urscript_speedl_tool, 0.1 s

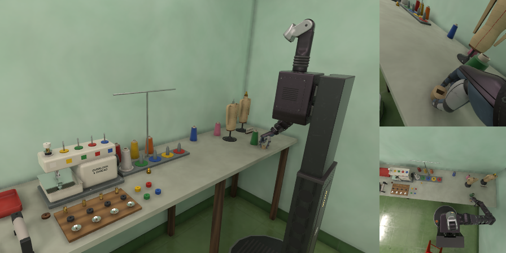R 546 608 1533, -12 97 -23, -93 -2 38, 15, tips 13 19 105, 13 56 105, 6 37 59, -8 33 52, -18 33 47. Base. Camera 625, 1 30 95, 100 -5 0

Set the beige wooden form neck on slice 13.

speedl(in_tool([0.000, 0.000, 0.000, 0.00, 0.00, 0.00]), a=5)
rq_move(253)
set_thumb([0.000, 0.000, 0.000])
set_index([0.000, 0.000, 0.000])
set_middle([0.000, 0.000, -0.012])
set_ring([0.001, -0.001, -0.015])
set_little([0.009, 0.000, -0.011])
set_base([0.000, 0.000, 0.00])
